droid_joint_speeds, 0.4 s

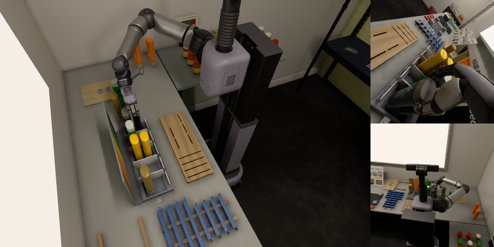R joints 107 51 69 109 -57 -49 -43, 445 -41 167, 1 0 -100, 5 100 0, 59, tips 13 3 105, 20 75 106, 5 75 106, -8 34 55. Torso joints 812. Base. Camera 495 666 955, -24 -55 -80, -93 37 1

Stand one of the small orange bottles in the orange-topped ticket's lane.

[0.34, 0.54, 0.04, 0.29, -0.02, -0.32, 0.26, 0.27, 0.000, 0.000, 0.000, 0.000, 0.000, 0.000, 0.000, 0.000, 0.000, 0.000, 0.000, 0.000, -0.001, 0.000, 0.000, 0.000]
